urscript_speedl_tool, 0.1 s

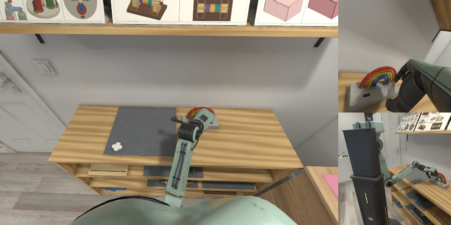R 176 671 514, 13 91 38, 67 -37 64, 35, tips 17 18 148, 20 91 150, 8 54 76, -13 52 67. Base. Head -40 49. Camera 789, 0 76 65, 100 0 0

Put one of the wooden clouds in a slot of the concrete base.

speedl(in_tool([-0.074, 0.135, 0.034, -0.06, 0.12, 1.05]), a=5)
rq_move(210)
set_thumb([0.000, 0.000, 0.000])
set_index([0.000, 0.000, 0.000])
set_middle([0.000, 0.000, 0.000])
set_ring([0.000, 0.000, 0.000])
set_base([0.000, 0.000, 0.00])
set_head([0.00, 0.00])
